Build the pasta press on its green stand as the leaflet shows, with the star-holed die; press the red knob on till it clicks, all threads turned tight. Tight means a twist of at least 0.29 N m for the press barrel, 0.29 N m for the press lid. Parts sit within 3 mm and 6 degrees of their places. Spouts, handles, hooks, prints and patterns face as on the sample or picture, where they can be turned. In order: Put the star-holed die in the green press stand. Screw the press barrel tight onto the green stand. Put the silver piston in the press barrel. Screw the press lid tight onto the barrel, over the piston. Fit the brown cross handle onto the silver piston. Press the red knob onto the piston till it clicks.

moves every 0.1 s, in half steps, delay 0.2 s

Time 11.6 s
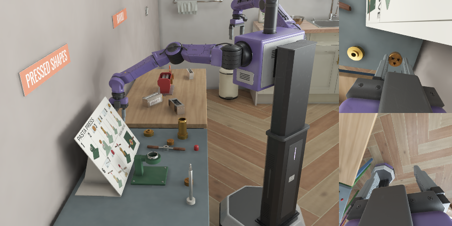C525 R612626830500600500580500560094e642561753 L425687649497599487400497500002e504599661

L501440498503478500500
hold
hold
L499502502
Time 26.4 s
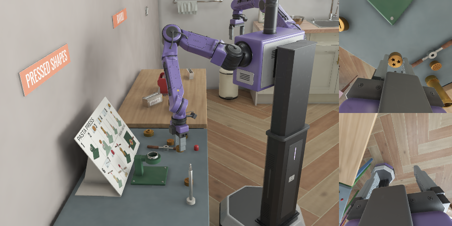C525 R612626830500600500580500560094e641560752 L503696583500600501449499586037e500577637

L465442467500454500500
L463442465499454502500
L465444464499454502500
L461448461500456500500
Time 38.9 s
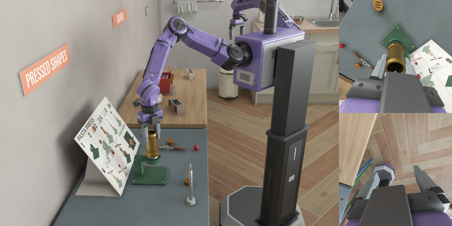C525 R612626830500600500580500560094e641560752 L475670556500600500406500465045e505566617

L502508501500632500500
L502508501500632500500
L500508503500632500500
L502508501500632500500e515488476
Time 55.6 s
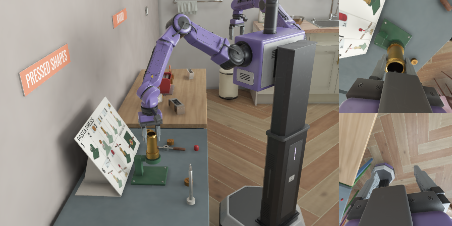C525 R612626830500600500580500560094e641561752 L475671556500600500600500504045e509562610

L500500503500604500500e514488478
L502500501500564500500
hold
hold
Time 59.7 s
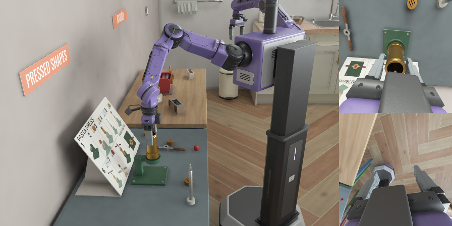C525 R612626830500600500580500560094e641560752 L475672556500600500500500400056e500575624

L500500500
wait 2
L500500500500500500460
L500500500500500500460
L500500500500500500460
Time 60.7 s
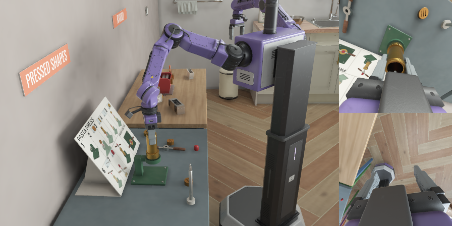C525 R612626830500600500580500560094e641560752 L475671556500600500515500401045e500575624

L500500500500622500500e502494497
L500500500500626500500
L500500500500628500500
L500500500500628500500e502494497
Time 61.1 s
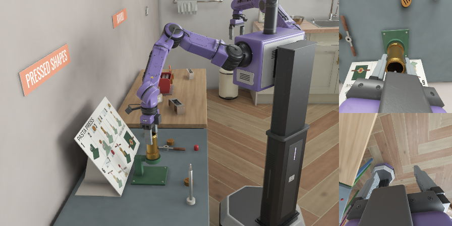C525 R612626830500600500580500560094e641560752 L475672556500600500450500414045e500575624

L500500500500628500500
L500500500500626500500
L500500500500626500500
L500500500500628500500e505492494
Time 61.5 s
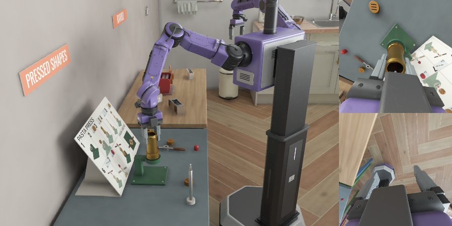C525 R612626830500600500580500560094e641560752 L475672556500600500403500475045e501573623

L500500500500628500500
L500500500500628500500
L500500500500628500500e506488489
L500500500500628500500
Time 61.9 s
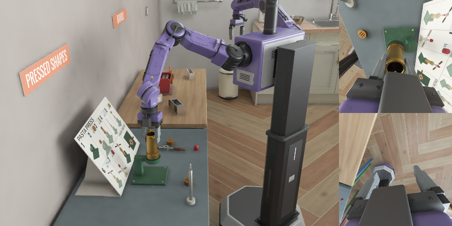C525 R612626830500600500580500560094e641561752 L475672556500600500413500550045e502571621

L500500500500628500500
L500500500500628500500e507488488
L500500500500628500500
L499500502500628500500
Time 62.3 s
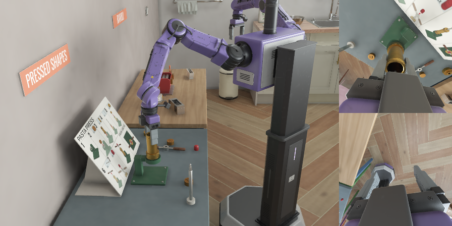C525 R612626830500600500580500560094e641560752 L475672556500600500474500597045e503569619

L499500502500630500500e509486484
L500500500498632499500
L500500500500634500500
L500500500500632500500
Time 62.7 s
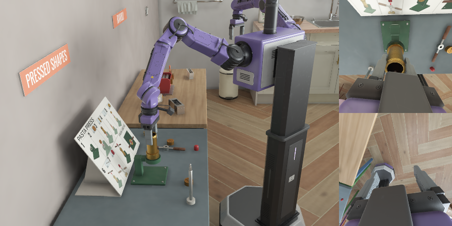C525 R612626830500600500580500560094e641560752 L475672556500600500548500588044e505567616

L500500500500634500500e514486481
L500500500500632500500
L501500498500640500490
L500500500500616500490
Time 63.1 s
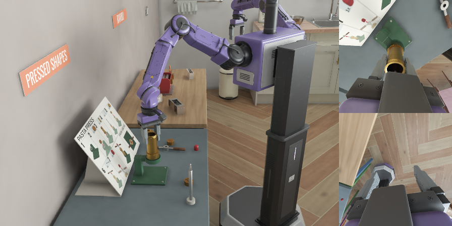C525 R612626830500600500580500560094e641561752 L475672556500600500595500530044e507564613

L500500500500572500490
L500500500500530500490
hold
L500500500500506500500
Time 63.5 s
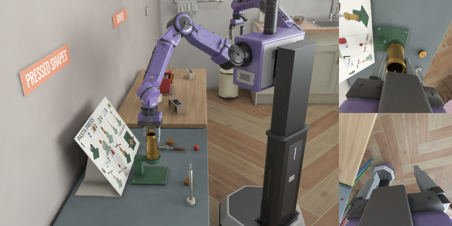C525 R612626830500600500580500560094e641561752 L475672556500600500598500482045e509562609

hold
hold
hold
L500500500500506500516
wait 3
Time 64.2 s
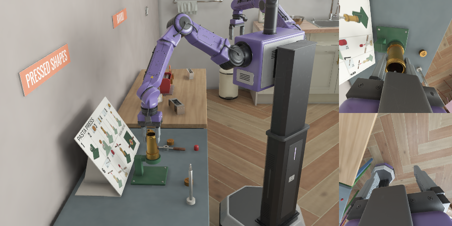C525 R612626830500600500580500560094e641561752 L475672556500600500598500480061e509562609

hold
hold
L500474500500496500500
L501448498500492500500e509478522
L511426488500486500500e517470525
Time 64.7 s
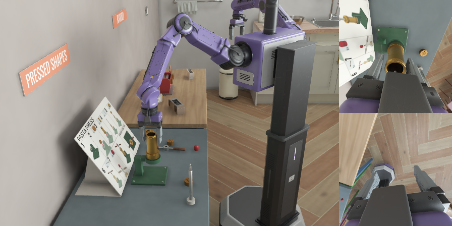C525 R612626830500600500580500560094e641561752 L475672556500600500598500479061e509562609

L526424472500482500484e519472514
L548444446500480500500e517480490
L564468423500480500500e514492468
L579492407501480498500e502512457
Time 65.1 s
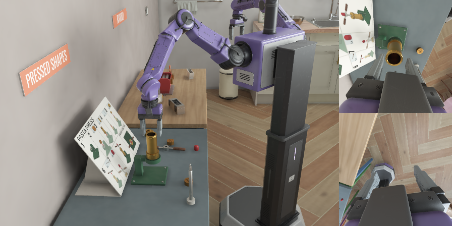C525 R612626830500600500580500560094e641561752 L477660553500600500599500488045e513557612

L582504402500480500500e493528455
L585510401500480500500e483542455
L585516401500480500500e478554452
L585518401498480499500e475568447
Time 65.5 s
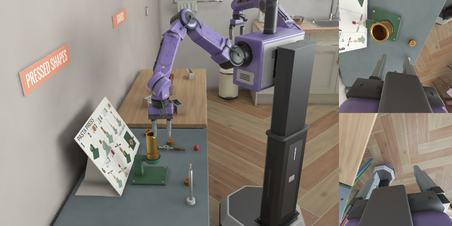C525 R612626830500600500580500560094e641561752 L493658535500600501600500502045e512560604

L584520403498480499500e476582445
L577524410498482499500e479588447
L564528423500482500500e487584450
L544528448500484500500e493566462
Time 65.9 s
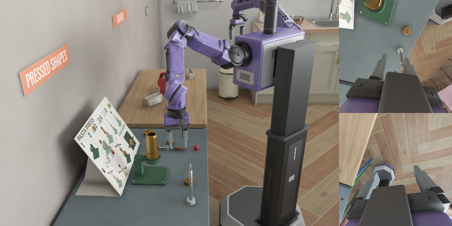C525 R612626830500600500580500560094e641561752 L506661520500600501599500512045e508574594

L527526470499486502500e497544478
L511518488497492500500
hold
hold
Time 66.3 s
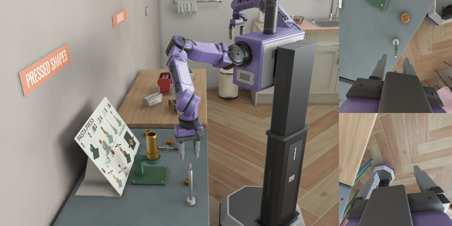C525 R612626830500600500580500560094e641560752 L513666510500600501598500522045e507583589

hold
hold
L500510500
L500524500
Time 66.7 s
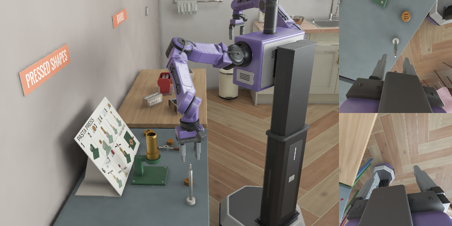C525 R612626830500600500580500560094e641560752 L514667510500600500597500523045e507583589

L500540500
L500548500
L500554500
L500554500
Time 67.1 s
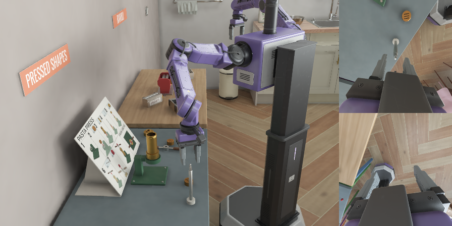C525 R612626830500600500580500560094e641560752 L514672510500600500597500522045e507586588

L502554501
L500552500
L500544500
L500536500
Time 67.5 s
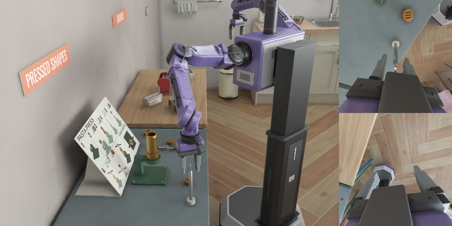C525 R612626830500600500580500560094e641560752 L514682510500600500597500523045e508590585

hold
hold
L500500500
L500500500500500500460
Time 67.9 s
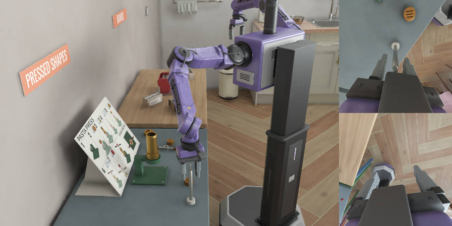C525 R612626830500600500580500560094e641560752 L514687510500600500597500522045e508592584

L500500500500500500460
L500500500500500500473
hold
L500498500
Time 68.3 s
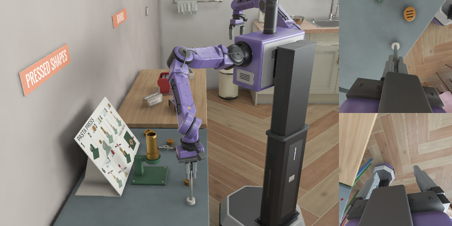C525 R612626830500600500580500560094e641560752 L514687510500600500597500522014e508592584

L500484500500496500500
L498464503500490500500
L490436510500484500500
L483416523500480500500
L471404536500476500500
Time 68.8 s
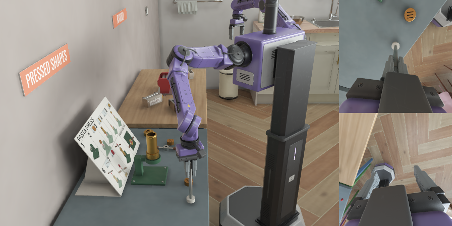C525 R612626830500600500580500560094e641560752 L513682511500600500596500527014e507589586

L460400550500476500500
L450400558500476500500
L446400562500476500500
L446398562500476500500
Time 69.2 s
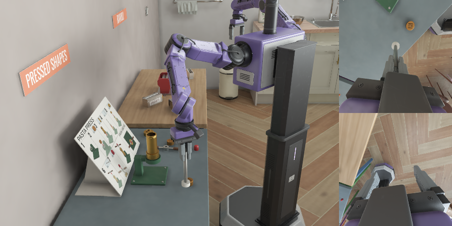C525 R612626830500600500580500560094e641560752 L507665518500600500591500541014e506577596

L448398564502476501500
L448398564502476501500e505454571
L446400562502474501500
L446402562500474500500
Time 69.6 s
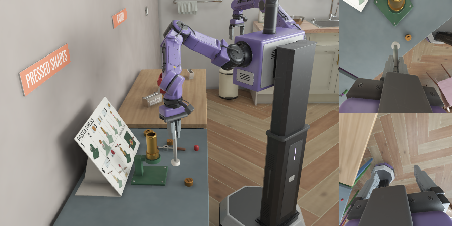C525 R612626830500600500580500560094e641560752 L497647529500600500584500554014e506566609

L444406566500476500500
L441420570500476500500
L434438576500476500500e510480560
L432464579500476500500e504494558
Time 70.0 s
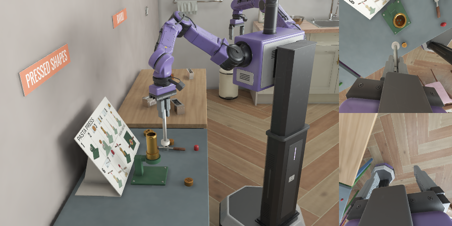C525 R612626830500600500580500560094e641560752 L488631541500600500575500566014e509560621

L435486574500476500500e500502550
L451506556502480501500e499506534
L469512535502484501500e497506520
L489510514e497504508
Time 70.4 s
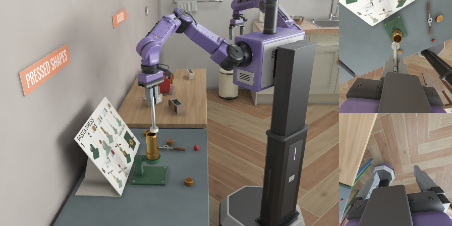C525 R612626830500600500580500560094e641560752 L476627554500600499564500577014e509559630

L496504505500496500500e498500503
L502500501
hold
hold
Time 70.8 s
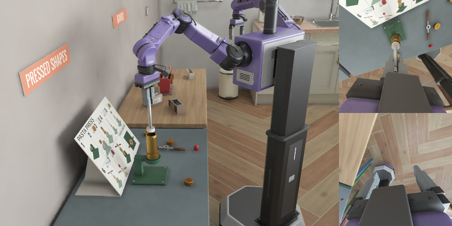C525 R612626830500600500580500560094e641560752 L475629556500600500561500579014e509560632

L500502500
L501506498
L501514498
L503520500
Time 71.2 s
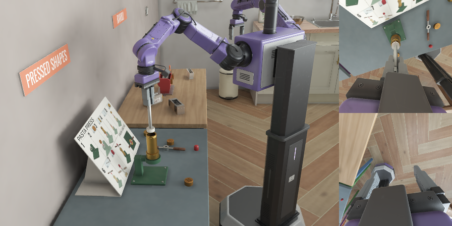C525 R612626830500600500580500560094e641560752 L475630556500600500561500579014e509560631

L502532501
L502542501
L502556501e485524497
L502566501e482528494
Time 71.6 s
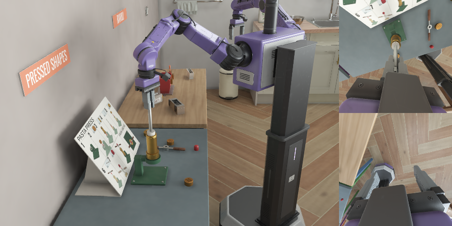C525 R612626830500600500580500560094e641560752 L475635556500600500561500579014e507562631

L500572500e482530494
L500570500e484526491
L502560501e486524489
L502546501
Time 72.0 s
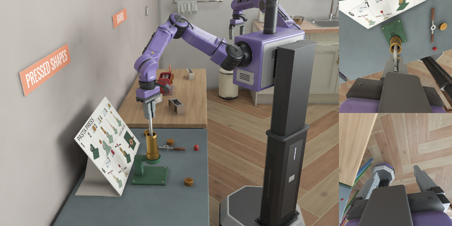C525 R612626830500600500580500560094e641560752 L475648556500600500561500579014e504567630

L502530501
L502518501
hold
L501502498
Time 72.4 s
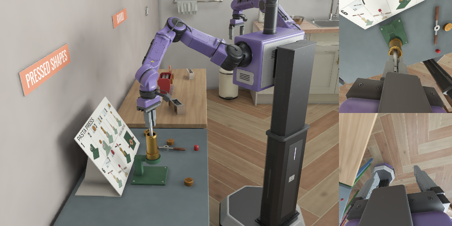C525 R612626830500600500580500560094e641560752 L475655556500600500561500579014e503569629

hold
L500498500
hold
L502500501500500500522
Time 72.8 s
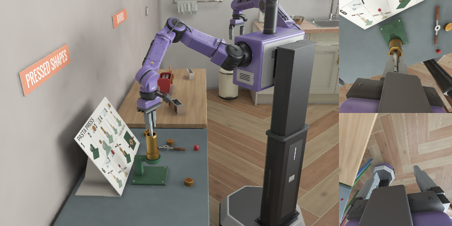C525 R612626830500600500580500560094e641560752 L475655556500600500561500579014e503569629

hold
hold
hold
hold
hold
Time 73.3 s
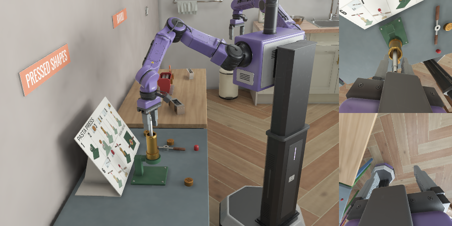C525 R612626830500600500580500560094e641560752 L475655556500600500561500579036e503569629

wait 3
L500474500500494500500
L500446500500486500500
L499412504500478500500e517470517
L499400514500472500500e522466524
